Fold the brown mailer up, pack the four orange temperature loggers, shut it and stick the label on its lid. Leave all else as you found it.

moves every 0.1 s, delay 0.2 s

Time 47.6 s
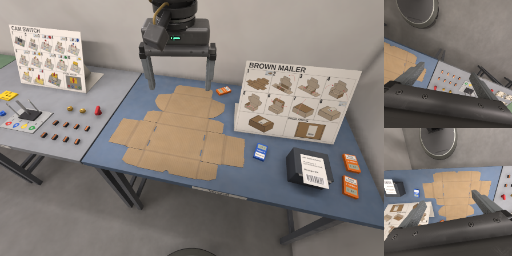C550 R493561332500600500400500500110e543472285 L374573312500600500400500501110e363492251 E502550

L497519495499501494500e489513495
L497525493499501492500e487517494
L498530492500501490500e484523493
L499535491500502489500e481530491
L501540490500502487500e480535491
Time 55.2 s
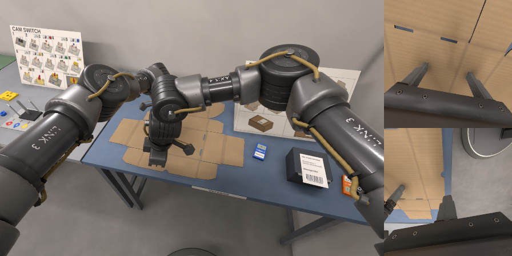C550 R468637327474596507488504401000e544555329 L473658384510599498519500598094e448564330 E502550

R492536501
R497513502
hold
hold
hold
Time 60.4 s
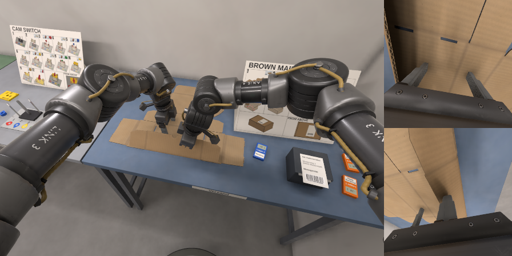C550 R492646357476594522477517404000e565559331 L473658385510599498519500598094e449564330 E502550

hold
R503490486498499500500
R506477469496499499500
R510470461493498497500e509475501
R514473461492498494540e504473501
R522483461495499494540
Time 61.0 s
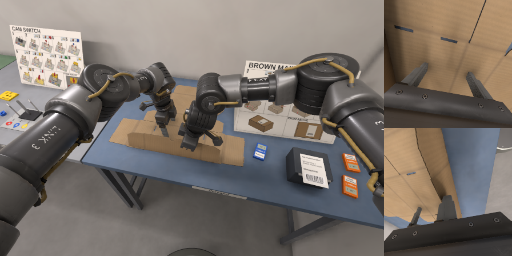C550 R494640349476595519478514404000e567556331 L473658385510599498519500598094e449564330 E502550

R530495458499500496540
R535503457502501497540
R537507458503501497540e511490499
R535512459503501497540e502488500
R529515465501501497527e500498500
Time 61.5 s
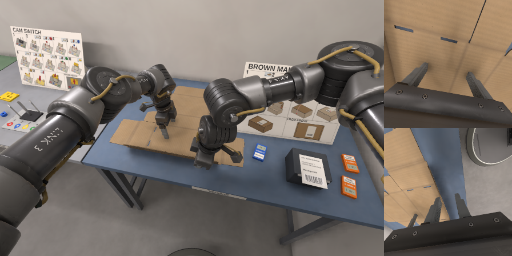C550 R510636326484597519479515403048e574548331 L473659385510599498519500598094e449565330 E502550

R518512477500500498500e499503500
R508507492
hold
hold
hold
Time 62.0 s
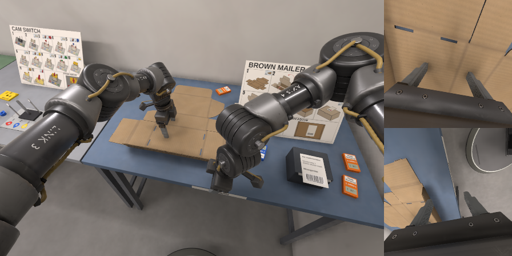C550 R518638316486597521479518404075e575546331 L473658385510599498519500598094e448563330 E502550

R500524505
R501546509
R503551512
R504537515
R505516526
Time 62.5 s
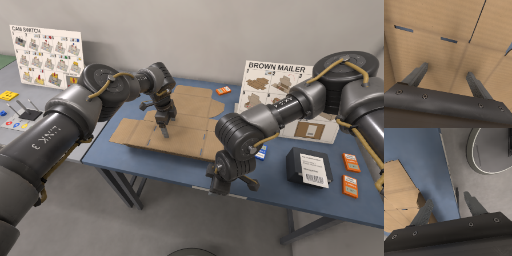C550 R519652318487597520479517404075e577559330 L473658384510599498519500598094e448563330 E502550

R506501538e518493498
R503494545
R496494545
R483494540499500499500
R471492534499500497500
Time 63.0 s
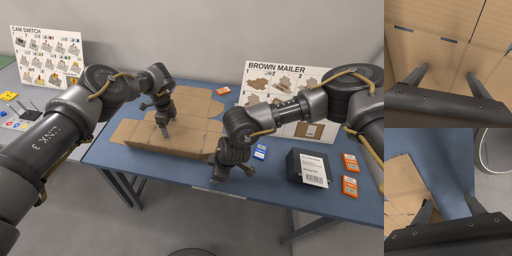C550 R520654335486597520479517404075e583560329 L473658385510599498519500598094e448564330 E502550

R462490522499500496500
R459491512500500496500
R463497507500500497500e455496501
R471503506500500498460e463500499
R483505504500500499460
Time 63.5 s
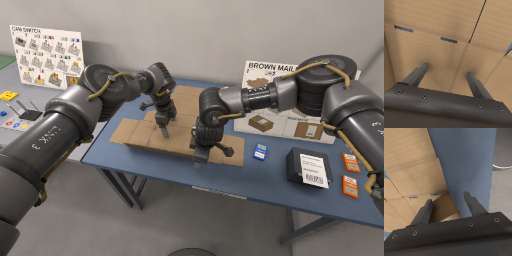C550 R503651344492598519480517404075e563557331 L473659385510599498519500598094e449564330 E502550

R494504502500500499460
R500502502500500500460
R500502502500500500460
R500502502499500500490
R500502502499500500492
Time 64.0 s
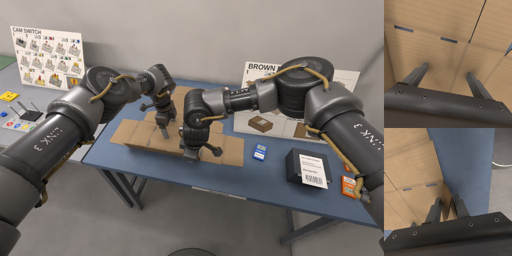C550 R499652345493598519480518404017e558558330 L473659385510599498519500598094e449565330 E502550

R499502499
R499501500499500500493
R500501501499500500491
R499502499 L499513499
hold
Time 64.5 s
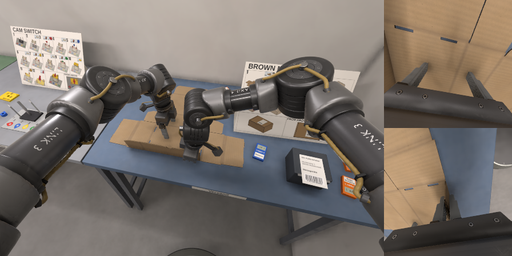C550 R499652345494598520479518404009e558558330 L473659384510599498519500598094e449564330 E502550

R499502500499499500495
R499502500499499500495
R499502500498500500540
R499502499498500500540
R499502500498500500540
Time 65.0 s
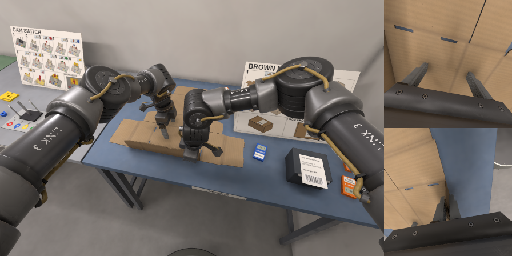C550 R499652345494598520480519404008e558558330 L473659384510599498519500598094e449564330 E502550

R500501501499500500540
R500501502499500500536
hold
hold
hold
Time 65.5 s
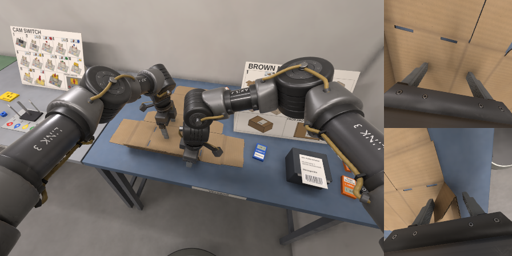C550 R499652345494598519480517404075e558558330 L473659384510599498519500598094e449565330 E502550

R499501503
R500500508
R502497513
R505490517
R507481516
R507467510
